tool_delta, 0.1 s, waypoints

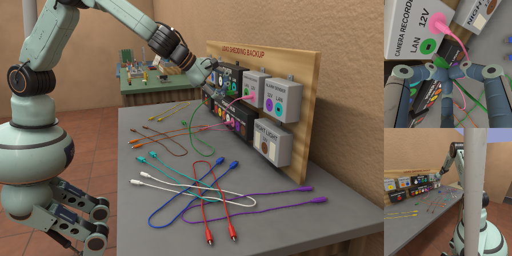R 100 204 851, 73 67 16, -66 74 -11, 2, tips 0 -7 130, 8 3 133, -10 4 133. Base. Camera 424, -1 35 93, 100 4 0

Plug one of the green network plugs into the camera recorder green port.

R501491521502500500498t500504498i489495492m510496493
